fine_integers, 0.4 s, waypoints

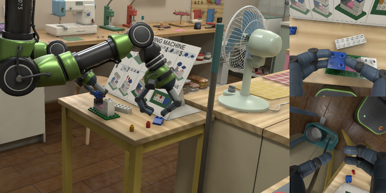R 400 -358 907, -1 1 -100, -59 81 1, 22, tips 0 -20 130, 12 19 130, -12 19 130. L 468 32 848, 68 7 -73, 4 -100 -6, 25, tips 0 21 128, 12 -21 131, -12 -22 130. Base. Camera -342 -1149 1323, 62 72 -32, 77 -64 6
39980,-35812,90705,9669,-29847,-131,2184,0,-1990,12969,1152,1902,13048,-1151,1905,13045,46773,3208,84846,-28604,-268,-11175,2468,0,2058,12787,1151,-2074,13072,-1152,-2166,13047,0,0,0

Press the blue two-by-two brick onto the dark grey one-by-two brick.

39973,-35854,90691,9670,-29849,-136,2181,0,-2011,12978,1152,1850,12970,-1152,1852,12967,46750,3165,84250,-28682,-234,-11167,953,0,758,12287,1151,-474,12072,-1151,-694,12281,84,5,-2
